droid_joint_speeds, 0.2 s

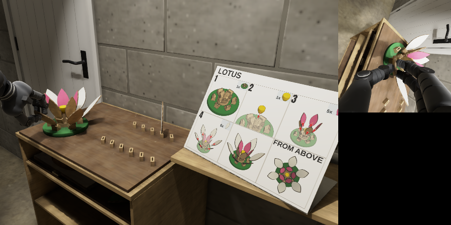R joints 11 135 -111 136 51 -5 99, 198 -758 131, 69 -24 -69, 60 -35 72, 1, tips 0 -12 177, 15 12 178, -15 12 178. Torso joints 660. Base. Camera -790 -1012 511, 90 -21 -38, -22 -98 1

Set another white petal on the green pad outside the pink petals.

[0.00, 0.00, 0.00, 0.00, 0.00, 0.00, -0.01, 0.96, 0.000, -0.015, 0.002, 0.000, 0.014, 0.002, 0.000, 0.014, 0.002, 0.000, 0.000, 0.000, 0.00]
